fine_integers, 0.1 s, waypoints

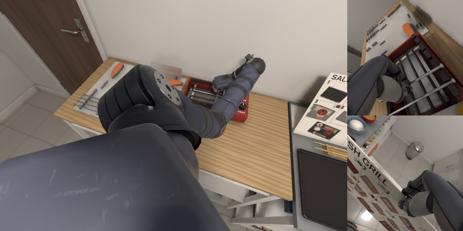R 417 -375 384, -16 14 -98, 73 -65 -21, 0, tips 15 39 124, 21 54 125, 4 50 126, -12 46 121, -27 50 109. L 455 523 96, 0 0 -100, 82 -58 0, 0, tips 15 -37 124, 16 -54 126, 7 -45 65, -10 -42 58, -21 -41 52. Base. Head 73 56. Camera 72 67 696, 17 53 -83, 95 -30 0
41664,-37531,38364,-26924,-12023,1301,0,1492,3875,12442,2072,5374,12505,380,4974,12608,-1220,4602,12127,-2748,4964,10867,45521,52344,9591,27867,14463,35,0,1528,-3733,12423,1629,-5377,12560,665,-4452,6463,-977,-4199,5789,-2124,-4086,5235,0,0,0,12655,9780

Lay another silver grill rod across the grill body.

41634,-37524,38402,-26927,-12023,1315,1,1438,5482,11863,2031,4452,12155,412,4600,12442,-1201,4345,11991,-2747,4949,10861,45397,52352,8444,27650,14857,-179,0,1611,-4481,12201,1735,-4670,12315,665,-4457,6459,-985,-4215,5766,-2086,-4052,5298,-1,37,0,12545,9755
